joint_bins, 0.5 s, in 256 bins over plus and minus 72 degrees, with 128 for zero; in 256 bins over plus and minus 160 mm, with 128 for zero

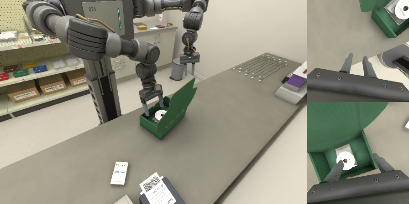R joints 91 1 -111 94 -71 -21 6, 541 -25 131, 35 -2 -94, -5 -100 0, 89. L joints 102 46 -113 118 -71 -11 -69, 502 312 199, 22 2 -98, -75 -64 -18, 31. Torso joints 869. Camera 883 -397 630, -52 54 -66, 69 72 4

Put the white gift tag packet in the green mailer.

133 154 119 140 129 129 145 180 128 128 128 128 128 128 128 71 128
